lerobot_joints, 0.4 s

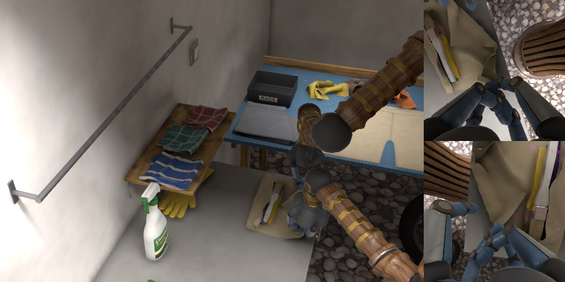R joints -48 59 129 106 -47 -86 -39, 435 -254 936, -8 31 -95, 77 -58 -26, 57, tips 0 -59 176, -25 0 113, 0 17 179, 14 0 153. L joints -60 -16 20 116 13 -86 67, 394 -28 970, 10 -27 -96, -91 -41 2, 0, tips 0 4 174, -25 0 113, 0 -12 178, 16 0 150. Torso joints 666. Base. Camera 279 1205 2206, 27 -76 -59, -95 -32 -1
{"right_j1.pos": -48.5, "right_j2.pos": 58.9, "right_j3.pos": 129.5, "right_j4.pos": 105.7, "right_j5.pos": -46.5, "right_j6.pos": -86.0, "right_j7.pos": -39.1, "right_grip.pos": 29, "right_thumb_x.pos": 0.0, "right_thumb_y.pos": -58.9, "right_thumb_z.pos": 176.4, "right_index_x.pos": -25.2, "right_index_y.pos": -0.1, "right_index_z.pos": 113.5, "right_middle_x.pos": 0.0, "right_middle_y.pos": 17.3, "right_middle_z.pos": 179.0, "right_ring_x.pos": 13.9, "right_ring_y.pos": 0.0, "right_ring_z.pos": 153.5, "left_j1.pos": -60.2, "left_j2.pos": -15.6, "left_j3.pos": 20.3, "left_j4.pos": 115.8, "left_j5.pos": 13.1, "left_j6.pos": -86.1, "left_j7.pos": 66.5, "left_grip.pos": 0, "left_thumb_x.pos": 0.0, "left_thumb_y.pos": 4.3, "left_thumb_z.pos": 174.4, "left_index_x.pos": -25.4, "left_index_y.pos": 0.0, "left_index_z.pos": 112.8, "left_middle_x.pos": 0.5, "left_middle_y.pos": -11.7, "left_middle_z.pos": 178.4, "left_ring_x.pos": 15.5, "left_ring_y.pos": 0.3, "left_ring_z.pos": 149.5, "t1.pos": 665.6, "forward.pos": 0.0, "left.pos": 0.0, "turn_left.pos": 0.0}

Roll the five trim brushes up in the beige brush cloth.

{"right_j1.pos": -49.7, "right_j2.pos": 58.4, "right_j3.pos": 130.0, "right_j4.pos": 106.8, "right_j5.pos": -45.7, "right_j6.pos": -86.3, "right_j7.pos": -41.3, "right_grip.pos": 29, "right_thumb_x.pos": 0.0, "right_thumb_y.pos": -58.8, "right_thumb_z.pos": 176.6, "right_index_x.pos": -25.8, "right_index_y.pos": -0.2, "right_index_z.pos": 113.7, "right_middle_x.pos": 0.0, "right_middle_y.pos": 17.7, "right_middle_z.pos": 179.0, "right_ring_x.pos": 16.0, "right_ring_y.pos": 0.0, "right_ring_z.pos": 151.7, "left_j1.pos": -60.2, "left_j2.pos": -15.6, "left_j3.pos": 20.3, "left_j4.pos": 115.8, "left_j5.pos": 13.1, "left_j6.pos": -86.1, "left_j7.pos": 66.5, "left_grip.pos": 0, "left_thumb_x.pos": 0.0, "left_thumb_y.pos": 1.5, "left_thumb_z.pos": 172.5, "left_index_x.pos": -26.1, "left_index_y.pos": 0.0, "left_index_z.pos": 113.4, "left_middle_x.pos": 0.2, "left_middle_y.pos": -3.3, "left_middle_z.pos": 173.7, "left_ring_x.pos": 18.1, "left_ring_y.pos": 0.3, "left_ring_z.pos": 146.9, "t1.pos": 665.6, "forward.pos": 0.0, "left.pos": 0.0, "turn_left.pos": 0.0}
